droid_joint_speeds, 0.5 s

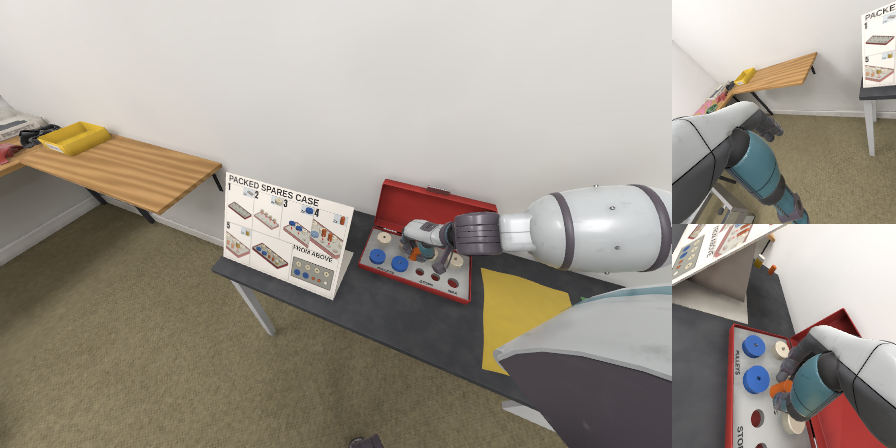R joints 68 93 -86 137 22 -48 59, 451 -411 900, 4 -19 -98, 98 19 0, 16, tips 22 39 153, 30 75 154, 6 76 154. L joints -7 52 53 131 69 -91 9, 421 550 1114, 0 0 -100, -100 0 0, 119, tips 21 13 152, 30 -130 154, 6 -130 154. Torso joints 516. Base. Head -22 48. Camera 163 -30 1487, 62 -25 -74, -38 -93 0

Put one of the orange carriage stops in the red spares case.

[0.08, 0.21, -0.37, 0.04, -0.35, 0.09, 0.34, 0.99, -0.002, -0.008, 0.003, -0.001, 0.006, 0.003, 0.000, 0.000, 0.000, 0.00, 0.00, 0.00, 0.00, 0.00, 0.00, 0.00, 0.00, 0.000, 0.000, 0.000, 0.000, 0.000, 0.000, 0.000, 0.000, 0.000, -0.001, 0.000, 0.000, 0.000, 0.00, 0.00]
